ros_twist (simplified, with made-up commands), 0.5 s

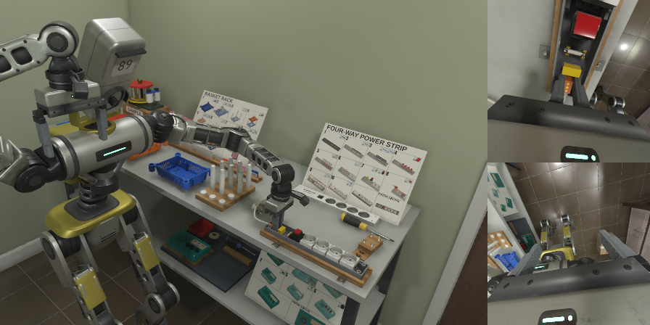R 282 -192 471, 0 0 -100, 0 -100 0, 110. L 478 365 35, 0 0 -100, -2 -100 0, 15. Base. Camera 974 -541 793, -52 72 -45, 79 61 5

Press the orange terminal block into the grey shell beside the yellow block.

right_twist: {linear: {x: 0.000, y: 0.000, z: 0.000}, angular: {x: 0.00, y: 0.00, z: 0.00}}
right_gripper: {position: 0.110}
left_twist: {linear: {x: 0.001, y: 0.000, z: -0.016}, angular: {x: 0.00, y: 0.00, z: 0.00}}
left_gripper: {position: 0.000}
cmd_vel: {linear: {x: 0.000, y: 0.000}, angular: {z: 0.000}}
